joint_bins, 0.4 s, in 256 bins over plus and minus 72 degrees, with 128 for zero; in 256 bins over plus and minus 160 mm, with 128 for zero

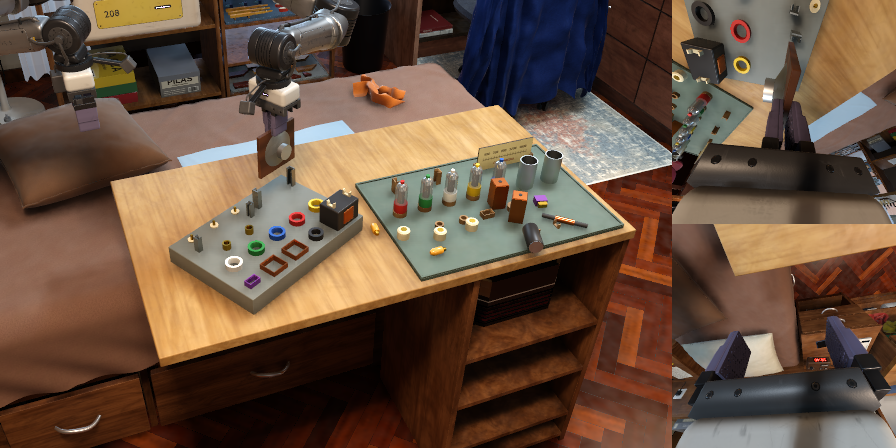R joints 90 42 -80 108 93 -99 -25, 497 -180 1049, 0 0 -100, 100 3 0, 94. L joints 79 30 -70 82 78 -103 -11, 608 183 1004, 0 1 -100, -86 -52 0, 7. Torso joints 306. Base. Camera 1916 -198 1829, -73 29 -62, 36 93 1

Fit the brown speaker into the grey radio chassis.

128 128 128 128 128 128 128 255 125 128 127 130 127 131 128 0 127 128 128 128
